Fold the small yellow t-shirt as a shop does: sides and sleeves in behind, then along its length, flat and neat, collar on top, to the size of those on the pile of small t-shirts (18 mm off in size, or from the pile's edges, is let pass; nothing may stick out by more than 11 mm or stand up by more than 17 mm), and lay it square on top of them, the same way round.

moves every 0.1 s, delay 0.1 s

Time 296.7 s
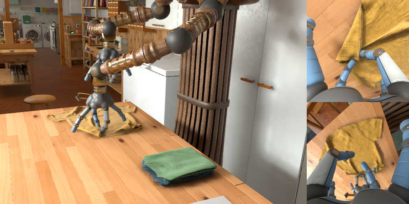C516 R442589689500600500560500420035t500473678i640500661m500527679r360500661e409523787 L440634615500600500439500579019t500517677i640500660m500478676r362500661e530522579

Lt500485493m500509497
Lt500485492m500509496
Lt500485491m500509496
Lt500486492m500509496
hold
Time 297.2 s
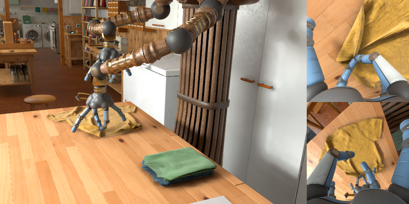C516 R442589689500600500560500420035t500473678i640500661m500527679r360500661e409523787 L440634615500600500439500579000t500502672i640500660m500484674r362500661e530522579

hold
Lt500490492
hold
R502500500 L501498500
R504500498500501500500
R506500496 L500496499
R509500494500501500500 L500493499e496494500
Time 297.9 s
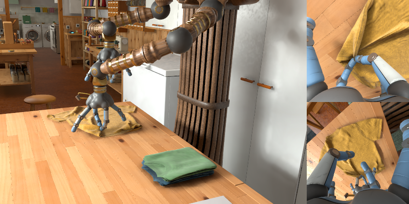C516 R443590688500600500559500420035t500473678i640500661m500527679r360500661e409524786 L440634614500600500439500579000t500500672i640500660m502483676r362500661e530522579

R513500491500502500500e499500485 L499491497
R516500488499503500500 L499489496
R518501484499503500500 L499488494
R521502481500503500500 L498487493
R522503480500504500500 L496487492
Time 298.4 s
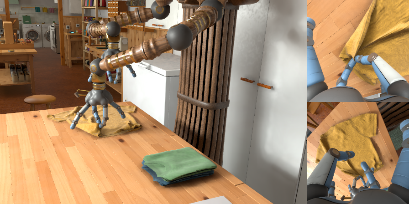C516 R451590681500600500556500417035t500473678i640500661m500527679r360500661e409526775 L439628612500600500439500579000t500500672i640500660m502483676r362500661e530518577

R523503480500504500500 L496488491
R522504480500504500500 L496490490
R521504480499504500500e505504471 L495491489
R521504480499504500500 L495493488
R520505480499504500500 L494493487
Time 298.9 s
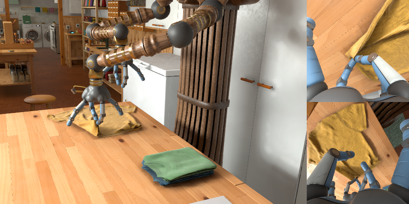C516 R463593669500600500548500412035t500473678i640500661m500527679r360500661e412529759 L436623605500600500439500579000t500500672i640500660m502483676r362500661e530515577

R519506480499503500500 L494494487e494496502
R519505480499503500500 L493495487499500500500
R519506480500504500500 L493496487
R518508480500504500500 L493498487
R517509480499503500500 L493500487
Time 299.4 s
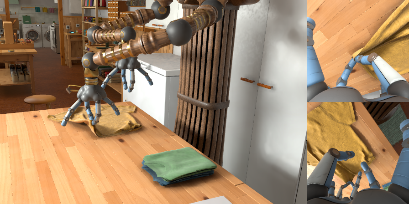C516 R472596658500600501542500409035t500473678i640500661m500527679r360500661e417533743 L432621598500600500439500579000t500500672i640500660m502483676r362500661e528514577

R517510480499503500500e510504477 L493501488
R517512480499503500500 L492503488
R517513480499503500500 L492505488
R515512482499503500500 L493506490
R513511484499503500500 L494505492e490505507
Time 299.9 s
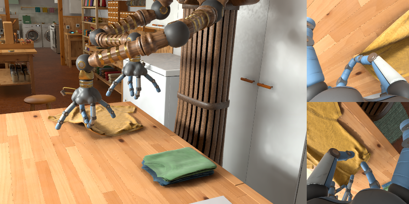C516 R482602646500600500537500407035t500473678i640500661m500527679r360500661e424536731 L428623591500600500439500579000t500500672i640500660m502483676r362500661e525516579

R511509487499502500500 L495504494e491503506
R508507491499502500500 L496504495e492504506
R505505494 L497503497
R503503496 L498501499
R502502499 L499500500
